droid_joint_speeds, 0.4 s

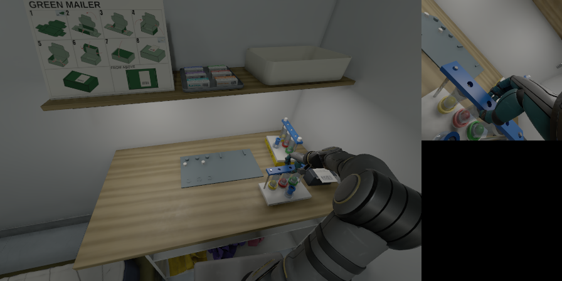R joints 68 22 28 105 39 33 -78, 460 -252 155, 7 1 -100, 99 9 7, 28, tips 12 20 104, 18 60 105, 3 60 105. Torso joints 528. Base. Camera 24 149 711, 76 -8 -64, -10 -99 0

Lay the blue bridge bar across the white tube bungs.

[0.00, 0.03, 0.00, 0.00, 0.01, -0.03, -0.02, 0.84, 0.000, 0.000, 0.000, 0.000, 0.000, 0.000, 0.000, 0.000, 0.000, 0.000, 0.000, 0.000, 0.000]
